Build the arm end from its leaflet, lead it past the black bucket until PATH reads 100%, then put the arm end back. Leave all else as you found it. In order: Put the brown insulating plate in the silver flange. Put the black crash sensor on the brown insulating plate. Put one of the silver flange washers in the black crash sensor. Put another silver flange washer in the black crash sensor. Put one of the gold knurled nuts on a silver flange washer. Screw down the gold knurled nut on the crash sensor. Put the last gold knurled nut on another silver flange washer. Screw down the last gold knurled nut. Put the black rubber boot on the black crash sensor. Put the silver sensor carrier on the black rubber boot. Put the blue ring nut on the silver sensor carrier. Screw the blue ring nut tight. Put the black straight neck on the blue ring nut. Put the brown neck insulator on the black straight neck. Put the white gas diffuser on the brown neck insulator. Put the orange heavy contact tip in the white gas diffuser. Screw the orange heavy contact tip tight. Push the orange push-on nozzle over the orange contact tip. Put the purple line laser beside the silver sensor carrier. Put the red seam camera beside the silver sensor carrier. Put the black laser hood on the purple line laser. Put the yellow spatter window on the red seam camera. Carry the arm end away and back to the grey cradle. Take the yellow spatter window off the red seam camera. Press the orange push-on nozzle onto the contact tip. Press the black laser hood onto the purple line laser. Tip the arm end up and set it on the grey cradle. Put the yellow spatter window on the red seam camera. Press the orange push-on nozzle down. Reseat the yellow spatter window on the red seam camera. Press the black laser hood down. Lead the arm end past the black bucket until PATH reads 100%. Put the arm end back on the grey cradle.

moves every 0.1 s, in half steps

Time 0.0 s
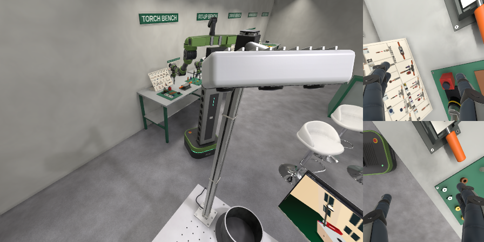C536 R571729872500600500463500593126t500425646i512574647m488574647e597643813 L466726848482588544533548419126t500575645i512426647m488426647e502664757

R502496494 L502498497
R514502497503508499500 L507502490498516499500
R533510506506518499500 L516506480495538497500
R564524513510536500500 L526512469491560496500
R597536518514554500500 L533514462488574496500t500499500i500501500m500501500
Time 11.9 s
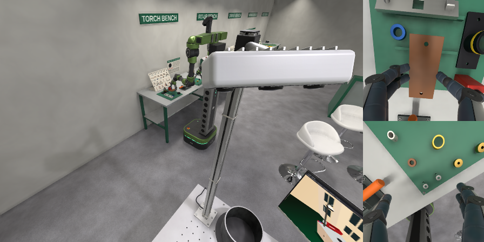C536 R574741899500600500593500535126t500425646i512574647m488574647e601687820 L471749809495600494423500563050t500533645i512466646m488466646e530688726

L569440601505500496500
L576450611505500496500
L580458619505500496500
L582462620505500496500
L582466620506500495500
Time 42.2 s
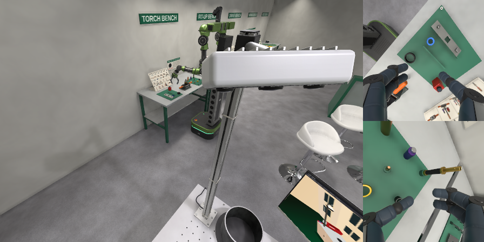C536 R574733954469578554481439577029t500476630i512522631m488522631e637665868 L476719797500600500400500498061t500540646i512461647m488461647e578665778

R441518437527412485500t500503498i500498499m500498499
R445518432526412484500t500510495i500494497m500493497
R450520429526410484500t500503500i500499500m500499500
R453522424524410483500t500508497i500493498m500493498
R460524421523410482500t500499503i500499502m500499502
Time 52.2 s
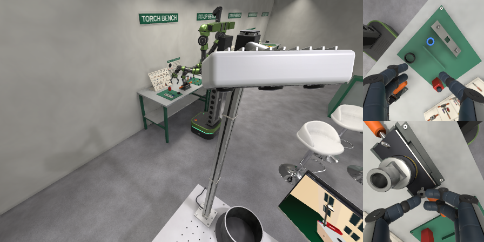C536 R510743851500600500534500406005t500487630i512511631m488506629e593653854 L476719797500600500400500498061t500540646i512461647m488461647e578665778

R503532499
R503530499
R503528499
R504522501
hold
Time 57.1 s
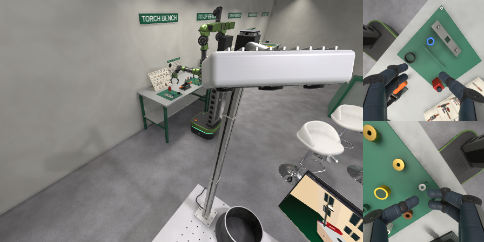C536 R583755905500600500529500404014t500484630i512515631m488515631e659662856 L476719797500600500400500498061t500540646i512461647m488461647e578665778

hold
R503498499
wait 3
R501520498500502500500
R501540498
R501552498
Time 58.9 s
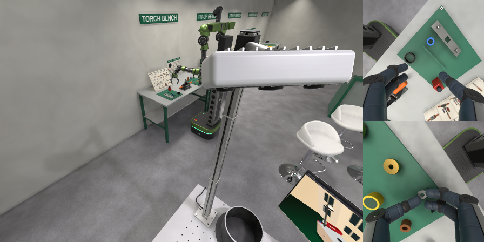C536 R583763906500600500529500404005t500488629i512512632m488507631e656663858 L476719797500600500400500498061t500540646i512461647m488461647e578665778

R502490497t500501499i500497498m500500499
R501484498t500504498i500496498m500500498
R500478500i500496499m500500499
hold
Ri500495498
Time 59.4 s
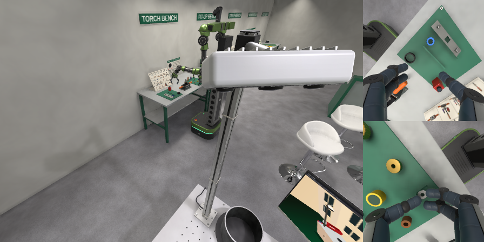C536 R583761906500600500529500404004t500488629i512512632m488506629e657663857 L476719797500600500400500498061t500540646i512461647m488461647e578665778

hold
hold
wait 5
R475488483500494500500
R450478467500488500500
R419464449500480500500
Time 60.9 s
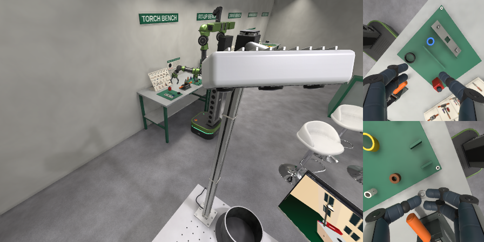C536 R560751892500600501546500411004t500488629i512512632m488506629e648665864 L476719797500600500400500498061t500540646i512461647m488461647e578665778

R384450425499470502500
R386450426499472502500t500503499i500494496
R389450428499472502500
R393452433498474499500
R411460443498480499500
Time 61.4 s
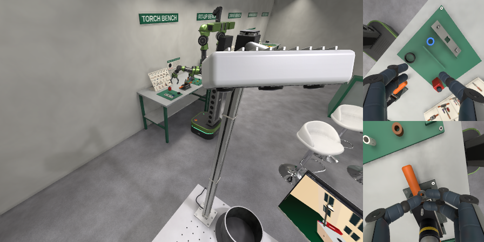C536 R538742878500600501562500422004t500487630i512512630m488506629e633665866 L476719797500600500400500498061t500540646i512461647m488461647e578665778

R430468457498486499500
R454478468499490502500
R472486481
R486492488
R492494494
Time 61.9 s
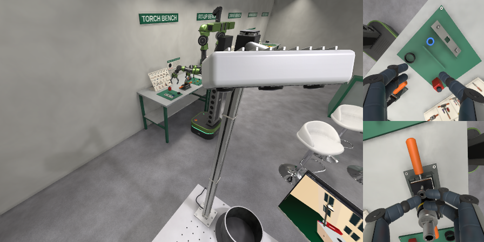C536 R528738872500600500568500426004t500487630i512512630m488506629e625664865 L476719797500600500400500498061t500540646i512461647m488461647e578665778

hold
hold
hold
hold
hold
Ri500496499
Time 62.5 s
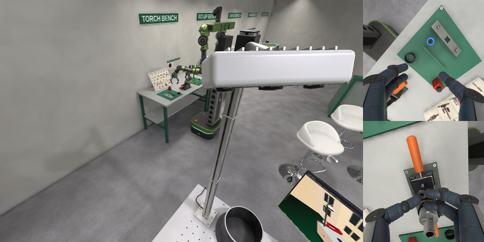C536 R527737872500600500568500426004t500487630i512512630m488506629e624664865 L476719797500600500400500498061t500540646i512461647m488461647e578665778

hold
hold
hold
R503518499t500504498i500495497
R503534499
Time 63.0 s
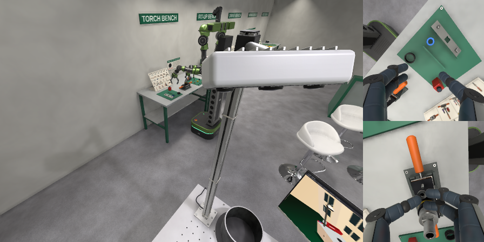C536 R527738872500600500568500426004t500488630i512512631m488506629e624664865 L476719797500600500400500498061t500540646i512461647m488461647e578665778

R504542498
R503540499
R504536501
R503532499
R503530499
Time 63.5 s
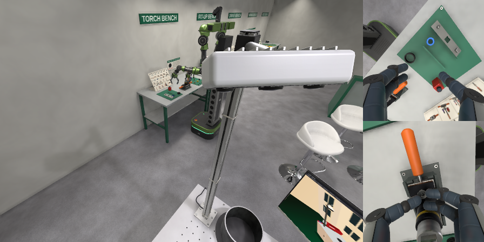C536 R528746872500600500568500426004t500488630i512512631m488506629e622664865 L476719797500600500400500498061t500540646i512461647m488461647e578665778

R503528499
R503520499
R503512499
hold
hold
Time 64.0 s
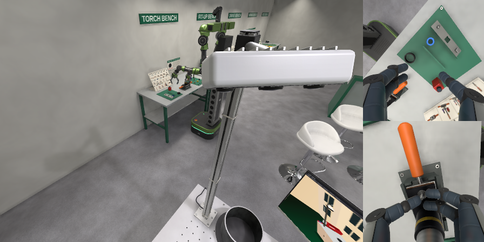C536 R528749871500600500568500426004t500488630i512512631m488506629e621664864 L476719797500600500400500498061t500540646i512461647m488461647e578665778

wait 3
Rt500502499i500497499
Rt500499500i500499500
Rt500498500i500502500m500502500
Rt500497500i500503500m500503500
Rt500495500i500506500m500508500
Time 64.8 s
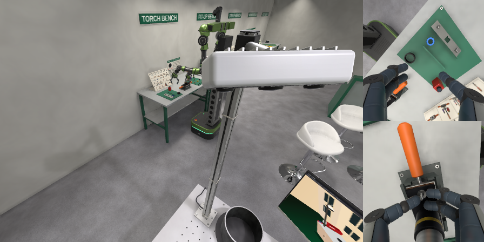C536 R528749871500600500568500426008t500485630i512514631m488508629e621664864 L476719797500600500400500498061t500540646i512461647m488461647e578665778

Rt500497500i500503500m500508501
hold
Rm500504501
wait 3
Rt500500499
R515492510
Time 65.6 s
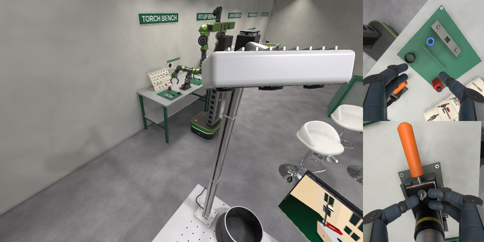C536 R528749871500600500568500426016t500483630i512516631m488516630e621664864 L476719797500600500400500498061t500540646i512461647m488461647e578665778

R536478525
R565470547500502500500
R590470567500506500500
R609480581500510500500
R621490589500512500500
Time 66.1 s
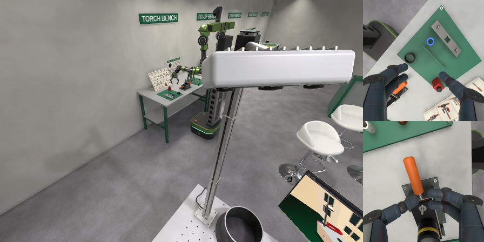C536 R539745880500600500566500425016t500483629i512516631m488516630e634665866 L476719797500600500400500498061t500540646i512461647m488461647e578665778

R624496591500512500500
R624498591500512500500
R625500589503512499500
R625500589503512499500
R625500589503512499500
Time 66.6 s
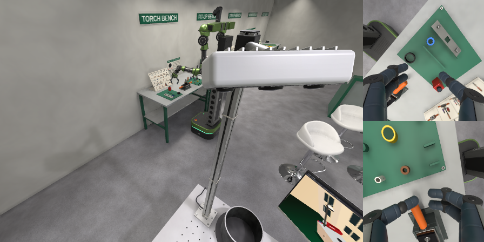C536 R562745897500600499560499420016t500483629i512516631m488516630e653664862 L476719797500600500400500498061t500540646i512461647m488461647e578665778

R627500591501512498500
R624500591503512499500
R621500589503512499500
R609500581503510499500
R595500571503508499500
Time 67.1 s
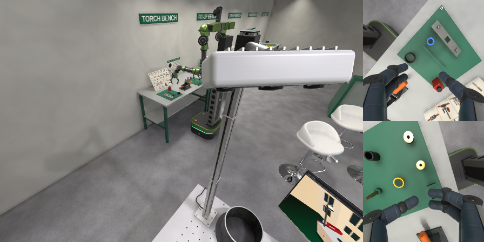C536 R585745914500600499553499415016t500483629i512516631m488516630e659662850 L476719797500600500400500498061t500540646i512461647m488461647e578665778

R573500553
R546500532
hold
R511500505500502500500
hold
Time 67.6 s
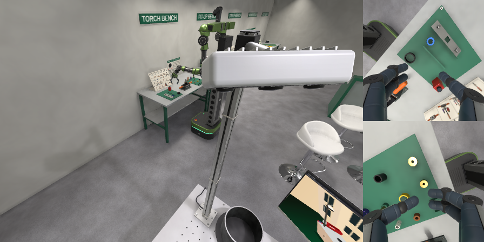C536 R594745921500600500552500414016t500483629i512516631m488516630e657661844 L476719797500600500400500498061t500540646i512461647m488461647e578665778

hold
hold
Rt500498503i500502502m500502503
Rt500485512i500514511m500514511
Rt500464518i500535517m500535517
Rt500451514i500548514m500548514
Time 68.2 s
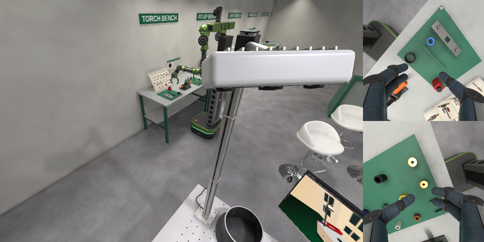C536 R594745921500600500551500414043t500469641i512529642m488529642e657661844 L476719797500600500400500498061t500540646i512461647m488461647e578665778

Rt500457505i500543505m500544505
hold
Rt500489498i500513498m500512498
Rt500496499i500505499
hold
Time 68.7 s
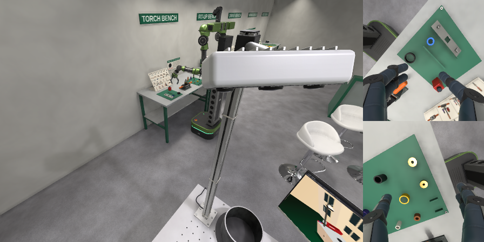C536 R594745921500600500551500414126t500425646i512574647m488574647e657661844 L476719797500600500400500498061t500540646i512461647m488461647e578665778

R500508500t500508500i500491500m500491500
R500526500t500512500i500488500m500488500
R501540498i500489499
R501544498t500510499i500490499m500490499
R501538498t500510499i500489499m500490499
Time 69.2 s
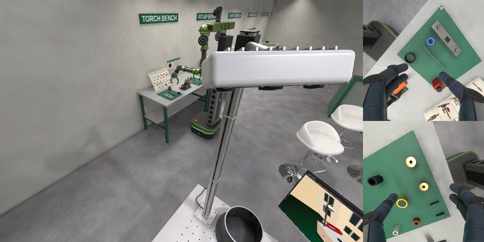C536 R594750921500600500551500414102t500440646i512558647m488559647e656661846 L476719797500600500400500498061t500540646i512461647m488461647e578665778

R502528501t500511500i500488500m500489500
R503518499t500512500i500487500m500488500
R503510499t500512500i500487500m500488500
Rt500512500i500488500m500488500
Rt500512500i500488500m500488500
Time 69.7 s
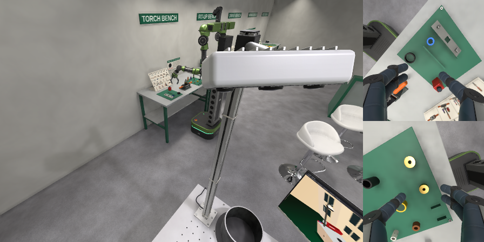C536 R594754921500600500551500414067t500457646i512540646m488542647e655662847 L476719797500600500400500498061t500540646i512461647m488461647e578665778

Rt500512500i500488500m500488500
Rt500512500i500488500m500488500
Rt500505500i500498500m500497500
Rt500509498i500493499m500493499
Rt500503500i500497500m500497500
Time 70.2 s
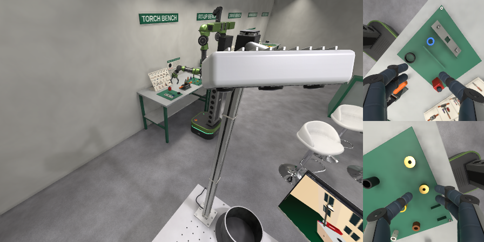C536 R594754921500600500551500414041t500471645i512529646m488530646e655662847 L476719797500600500400500498061t500540646i512461647m488461647e578665778

Rt500504500i500495500m500495500
Rt500506499i500496499m500495499
Rt500519494i500487496m500486496
Rt500504499i500497499m500497499
R501510498t500495502i500502502m500502502
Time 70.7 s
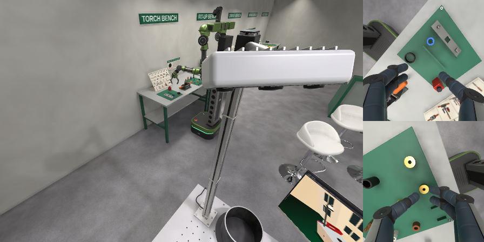C536 R594754921500600500551500414020t500483643i512520644m488520644e655662847 L476719797500600500400500498061t500540646i512461647m488461647e578665778

R502528501
R502542501
R502544501i500502500m500501500
R500534500
R501522498
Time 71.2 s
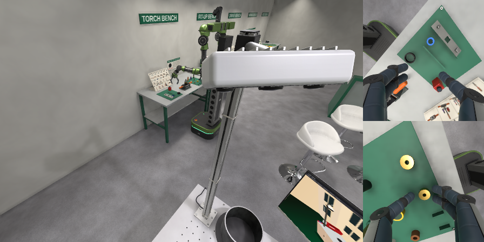C536 R594761921500600500551500414034t500474646i512525647m488525647e653663849 L476719797500600500400500498061t500540646i512461647m488461647e578665778

hold
hold
Rt500509500i500492500m500491500
Rt500512500i500488500m500488500
Rt500513500i500488500m500488500
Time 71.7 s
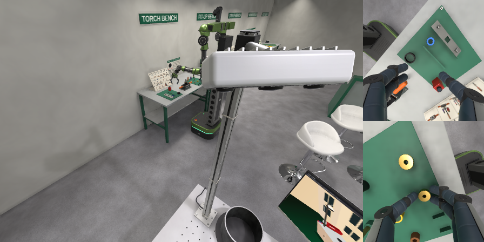C536 R594761921500600500551500414019t500482646i512518647m488518647e652663850 L476719797500600500400500498061t500540646i512461647m488461647e578665778

Rt500503499i500498499m500498499
Rt500506496i500497498m500495497
Rt500511494i500493496m500491495
Rt500514494i500491497m500489496
Ri500490497m500489496
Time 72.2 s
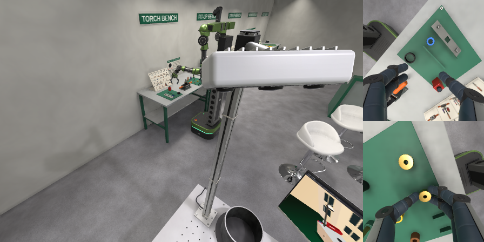C536 R594761921500600500551500414015t500484644i512517646m488517646e652663850 L476719797500600500400500498061t500540646i512461647m488461647e578665778

hold
Rm500488496
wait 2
R503494499
R503486499
R503476499i500490496
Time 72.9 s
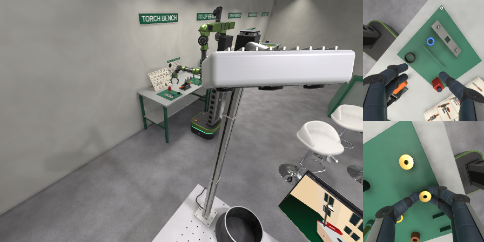C536 R594761921500600500551500414015t500484644i512517646m488517646e653663849 L476719797500600500400500498061t500540646i512461647m488461647e578665778

R501470498
R501470498
hold
R501488498
hold
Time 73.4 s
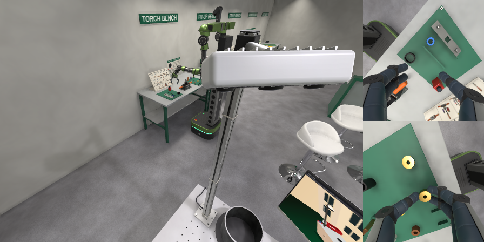C536 R595757921500600500551500414015t500484644i512516646m488517646e654662848 L476719797500600500400500498061t500540646i512461647m488461647e578665778

hold
hold
R484494474500496500500
R466488444500492500500
R445482411500486500500
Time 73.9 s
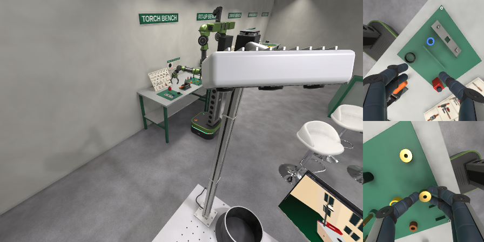C536 R591755917500600500553500415015t500484644i512516646m488517646e656662848 L476719797500600500400500498061t500540646i512461647m488461647e578665778

R433478390498484499500
R426476378498482499500
R422474373498482499500
R421474372498482499500
R421474372497482501500
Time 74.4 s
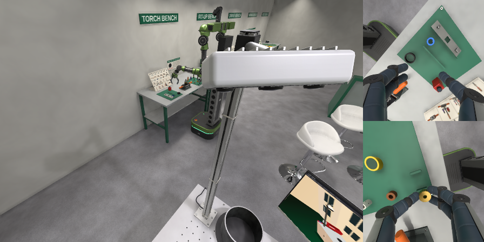C536 R577751895502600500562499422015t500484644i512516646m488516646e664661857 L476719797500600500400500498061t500540646i512461647m488461647e578665778

R421474372497482501500
R422474370496482499500
R420474369496482499500
R420474369496482499500
R419474371497482498500
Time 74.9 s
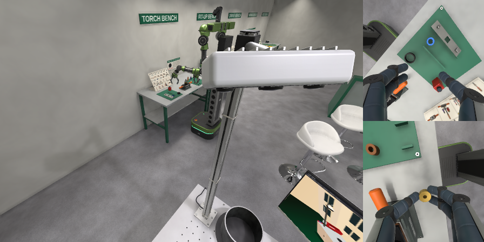C536 R562746871502600499571498430015t500484644i512516646m488516646e657664867 L476719797500600500400500498061t500540646i512461647m488461647e578665778

R418474373497482498500
R413470379497482498500
R405464388497482498500
R392456410498482499500
R382448435498482499500
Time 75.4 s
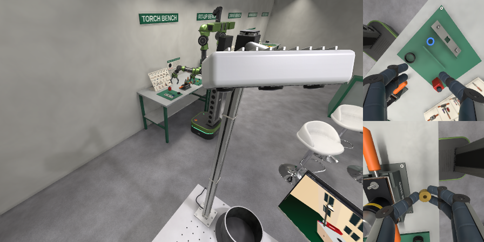C536 R544740850503600499579497439015t500484644i512516646m488516646e638665866 L476719797500600500400500498061t500540646i512461647m488461647e578665778

R372442467498482499500i500490496m500487495
R368440494497482498500
R369444516498482499500
R377454527497484501500
R401476526499486502500
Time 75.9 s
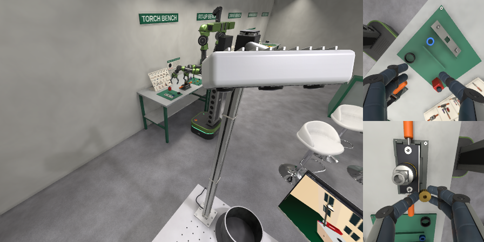C536 R519731850505600498585494448015t500484644i512516646m488516646e617663861 L476719797500600500400500498061t500540646i512461647m488461647e578665778

R429498521
R456512514500494500500
R475514507
R488510504
R493506503
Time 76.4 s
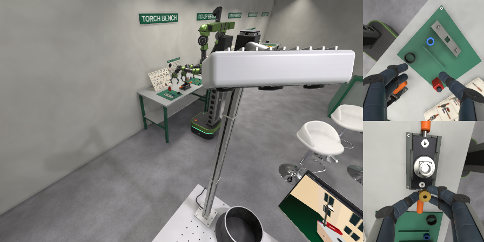C536 R511732852506600498587494451015t500484644i512516646m488516646e607660860 L476719797500600500400500498061t500540646i512461647m488461647e578665778

hold
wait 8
R504498501
hold
hold
hold
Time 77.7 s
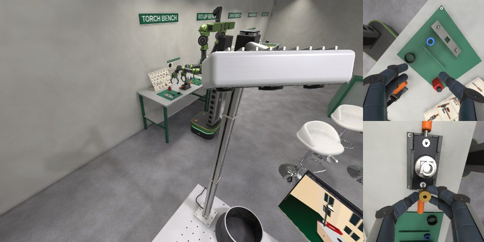C536 R511733852505600498587494451015t500484644i512516646m488516646e607660860 L476719797500600500400500498061t500540646i512461647m488461647e578665778

R503516502
R503536502499500502500
R503546502
R503544502
R503534502
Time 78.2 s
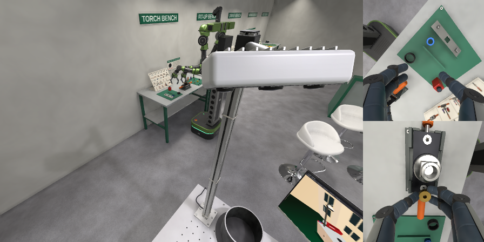C536 R511739852505600497587494451015t500484644i512516646m488516646e606659860 L476719797500600500400500498061t500540646i512461647m488461647e578665778

R503528502
R502524501
R503522499
R503516499
hold
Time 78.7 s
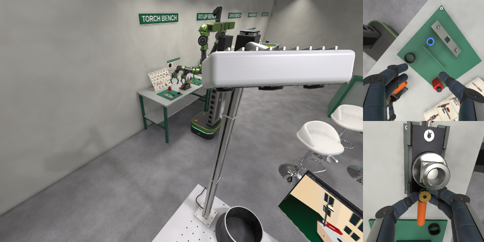C536 R511744852505600497587495451015t500484644i512516645m488516646e604659860 L476719797500600500400500498061t500540646i512461647m488461647e578665778

hold
hold
hold
R504498501504534505500
R506496499506570509500
R506496499509602508500
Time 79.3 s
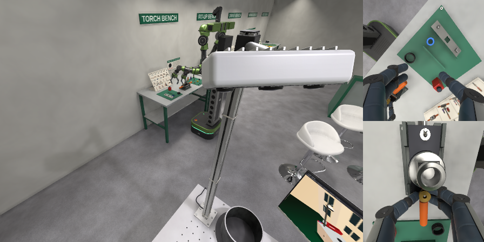C536 R511744852503600498580496441015t500484644i512516645m488516646e604658859 L476719797500600500400500498061t500540646i512461647m488461647e578665778

R506496499505614506500
R504496501505620503500
R504496501503616502500t500509497i500493498m500491497
R504496501503586499500t500503499i500498499m500497499
R503496499503544499500t500499500i500501500m500501500
